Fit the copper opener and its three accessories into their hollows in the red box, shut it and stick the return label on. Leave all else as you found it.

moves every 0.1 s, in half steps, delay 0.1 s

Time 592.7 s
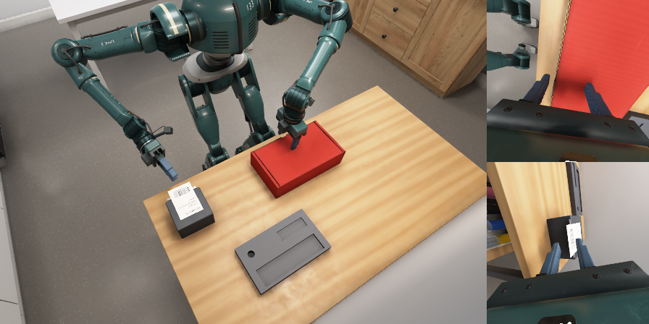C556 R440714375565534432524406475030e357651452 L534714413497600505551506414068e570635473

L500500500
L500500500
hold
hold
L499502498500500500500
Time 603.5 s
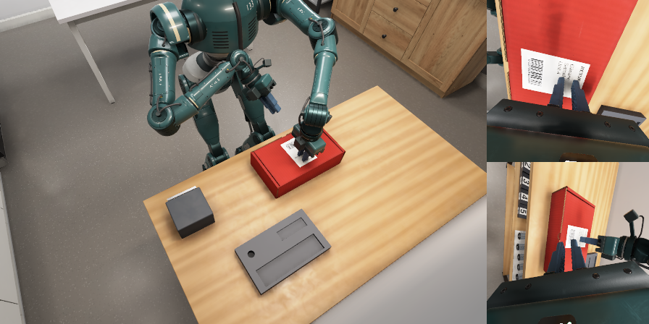C556 R525694431562571466562429466013e434677405 L546714395498600502551503414015e560645466

R500502500500500500540 L498492504
R500500500500500500540 L487490522497500499500e523466514
R500498500500498500540 L476496541493500497500e539454525
R500500500500500500537 L484508535495500496500
L494518513
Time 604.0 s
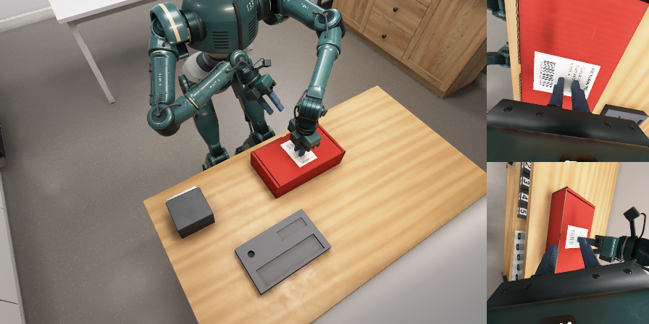C556 R525694431562571466562429466046e434677405 L543714401500600500551500414016e565640469

L500516500
L500510500
L500500500
L498492504
L486490523496500498500
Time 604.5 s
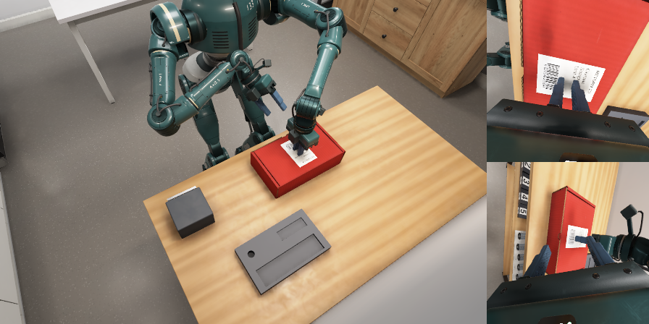C556 R525694431562571466562430466070e434677405 L543714402500600500551500414016e566639470

L476494541493500497500
L482508532495500499500
L493518511
L498516501
L500510500502500499500
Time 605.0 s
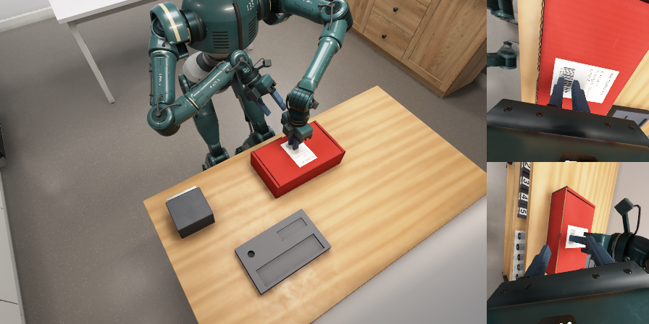C556 R525694431562571466562429466070e434677405 L539715408502600496551496414016e570635473

hold
hold
L500484500500500500540
L503454501500500500540
R500498500 L520426506500500500540
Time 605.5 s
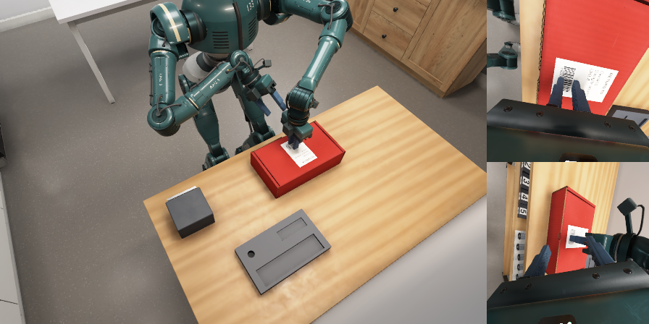C556 R525694430562571466562430465070e434677405 L539710408502600496551496414026e570633474

L538414516503500501534
L554414523504500502500
L558420526504500502500
L552432524504500502500
L542448519504500502500
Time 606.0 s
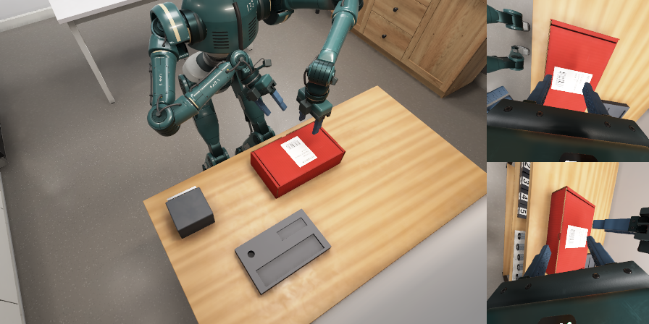C556 R525694431562571466562429466070e434677405 L552689413501600499551498414060e578623484

L523472511
hold
L500500500
hold
hold
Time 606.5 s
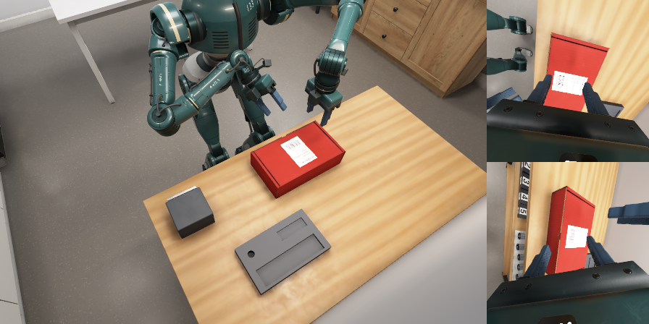C556 R525694431562571466562429466070e434677405 L555685415500600500551500414060e579622486

hold
hold
hold
hold
hold
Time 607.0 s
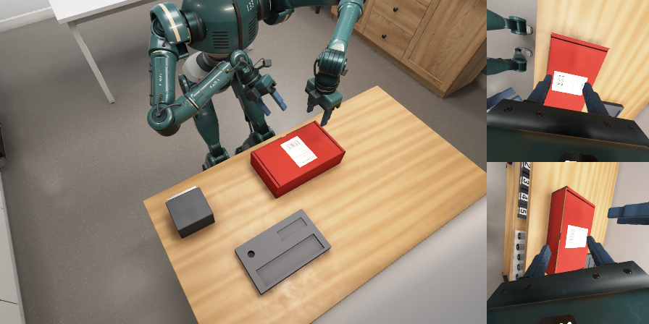C556 R525694431562571466562429466070e434677405 L555685415500600500551500414060e579622486

hold
hold
hold
hold
hold
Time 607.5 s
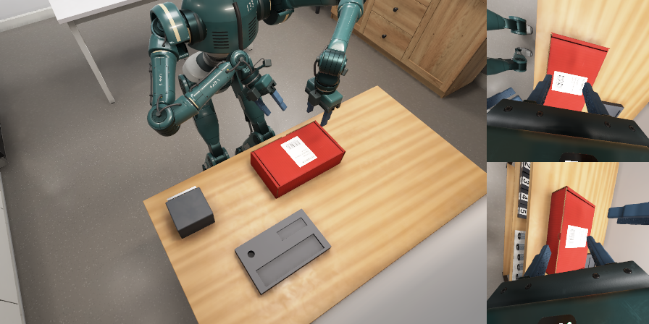C556 R525694431562571466562429466070e434677405 L555685415500600500551500414060e579622486

done
